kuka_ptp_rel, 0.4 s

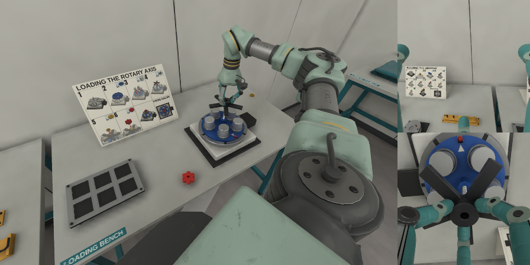R joints 84 77 -82 79 -129 113 104, 430 -590 228, 0 1 -100, 77 64 0, 31, tips 0 -23 147, 22 12 147, -20 12 146. L joints 28 97 18 136 -134 65 -26, 441 367 635, 99 -10 -7, -6 -90 42, 142, tips 0 82 147, 71 -41 147, -71 -41 147. Torso joints 437. Base. Head -46 46. Camera 81 -59 674, 48 -50 -72, -72 -70 0

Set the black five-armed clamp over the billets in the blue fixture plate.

R: PTP_REL {A1 -1.10, A2 0.04, A3 0.16, A4 0.13, A5 0.65, A6 -1.35, A7 0.79}
R: GRIP(16.9)
